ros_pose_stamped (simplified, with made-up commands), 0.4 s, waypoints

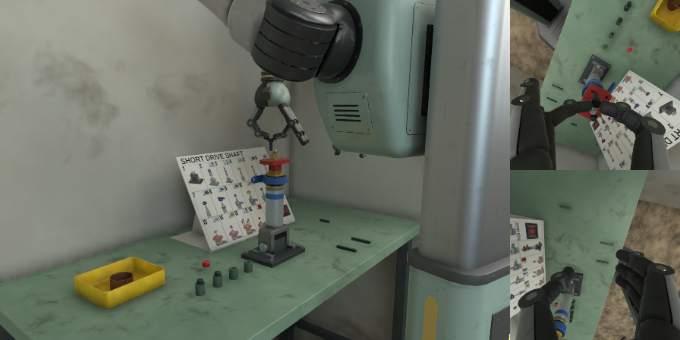R 457 -309 279, 0 0 -100, -85 -53 0, 63, tips 0 -41 144, 23 40 146, 0 40 146, -23 39 147. L 421 23 333, -1 1 -100, 74 67 0, 9, tips 0 15 129, 23 -87 141, 0 -11 131, -23 -87 141. Base. Camera -437 635 423, 83 -54 -16, -55 -84 0
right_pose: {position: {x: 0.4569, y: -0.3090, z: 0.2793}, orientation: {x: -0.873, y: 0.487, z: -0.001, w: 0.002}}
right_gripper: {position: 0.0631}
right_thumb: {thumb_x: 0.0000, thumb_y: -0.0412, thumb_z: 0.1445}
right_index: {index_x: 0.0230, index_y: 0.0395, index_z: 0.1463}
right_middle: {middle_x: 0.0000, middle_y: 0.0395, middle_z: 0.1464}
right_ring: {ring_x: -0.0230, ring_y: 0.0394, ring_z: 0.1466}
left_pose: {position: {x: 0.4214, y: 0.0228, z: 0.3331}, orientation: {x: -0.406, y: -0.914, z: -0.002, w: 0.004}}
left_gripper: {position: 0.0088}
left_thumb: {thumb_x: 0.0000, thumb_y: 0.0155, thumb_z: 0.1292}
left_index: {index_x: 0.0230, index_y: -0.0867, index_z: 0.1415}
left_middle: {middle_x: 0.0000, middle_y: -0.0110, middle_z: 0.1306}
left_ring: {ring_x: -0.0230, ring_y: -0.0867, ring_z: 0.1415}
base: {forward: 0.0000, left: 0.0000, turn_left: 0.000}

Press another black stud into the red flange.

right_pose: {position: {x: 0.4575, y: -0.3086, z: 0.2790}, orientation: {x: -0.873, y: 0.487, z: -0.001, w: 0.001}}
right_gripper: {position: 0.0637}
right_thumb: {thumb_x: 0.0000, thumb_y: -0.0417, thumb_z: 0.1445}
right_index: {index_x: 0.0230, index_y: 0.0399, index_z: 0.1464}
right_middle: {middle_x: 0.0000, middle_y: 0.0399, middle_z: 0.1465}
right_ring: {ring_x: -0.0230, ring_y: 0.0398, ring_z: 0.1466}
left_pose: {position: {x: 0.4251, y: 0.0132, z: 0.3184}, orientation: {x: -0.406, y: -0.914, z: -0.001, w: 0.003}}
left_gripper: {position: 0.0000}
left_thumb: {thumb_x: 0.0000, thumb_y: 0.0135, thumb_z: 0.1283}
left_index: {index_x: 0.0230, index_y: -0.0909, index_z: 0.1385}
left_middle: {middle_x: 0.0000, middle_y: -0.0069, middle_z: 0.1285}
left_ring: {ring_x: -0.0230, ring_y: -0.0909, ring_z: 0.1385}
